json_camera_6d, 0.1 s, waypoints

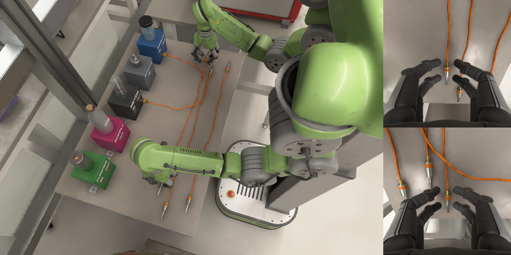R 61 -302 1161, 6 42 91, -96 -22 17, 24, tips 19 -20 147, 18 20 147, -18 20 147, -18 -20 147. L -105 180 946, 6 43 90, 95 24 -18, 24, tips 18 20 147, 18 -20 147, -18 -20 146, -18 20 147. Base. Camera 962, -6 -42 -90
{"right": {"position": [0.061, -0.302, 1.161], "rotation": [-0.273, 0.880, -0.389, -0.960, -0.224, 0.168], "gripper": 0.024, "thumb": [0.019, -0.020, 0.147], "index": [0.018, 0.020, 0.147], "middle": [-0.018, 0.020, 0.147], "ring": [-0.018, -0.020, 0.147]}, "left": {"position": [-0.105, 0.180, 0.946], "rotation": [0.295, -0.870, 0.396, 0.954, 0.243, -0.176], "gripper": 0.024, "thumb": [0.018, 0.020, 0.147], "index": [0.018, -0.020, 0.147], "middle": [-0.018, -0.020, 0.146], "ring": [-0.018, 0.020, 0.147]}, "base": [0.000, 0.000, 0.000]}

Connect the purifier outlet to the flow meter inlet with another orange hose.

{"right": {"position": [0.061, -0.297, 1.174], "rotation": [-0.298, 0.874, -0.384, -0.953, -0.248, 0.176], "gripper": 0.024, "thumb": [0.019, -0.020, 0.147], "index": [0.018, 0.020, 0.147], "middle": [-0.018, 0.020, 0.147], "ring": [-0.018, -0.020, 0.147]}, "left": {"position": [-0.105, 0.185, 0.960], "rotation": [0.303, -0.871, 0.386, 0.951, 0.251, -0.179], "gripper": 0.024, "thumb": [0.018, 0.020, 0.147], "index": [0.018, -0.020, 0.147], "middle": [-0.018, -0.020, 0.147], "ring": [-0.018, 0.020, 0.147]}, "base": [0.001, 0.000, 0.000]}
